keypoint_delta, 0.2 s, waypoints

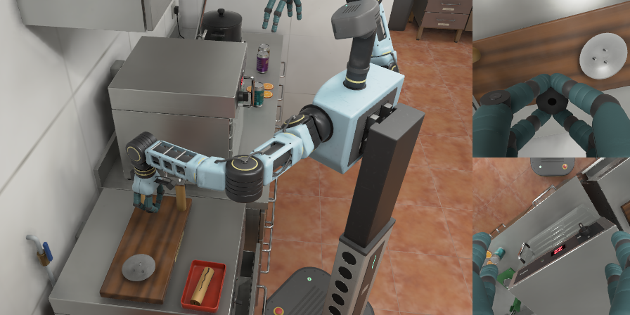R 157 584 1403, 0 100 0, -67 0 -74, 112, tips 19 -66 131, 19 66 131, -19 66 131, -19 -66 131. L -241 974 952, -1 100 0, -36 0 -93, 0, tips 20 5 131, 19 -7 132, -19 -7 132, -19 9 132. Base. Camera 1178, 1 64 77, 100 -1 0

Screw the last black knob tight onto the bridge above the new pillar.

R501500500499500500499500501 L552467592507499497496499499t499491496i500515493m500514493r500485493 B500500500
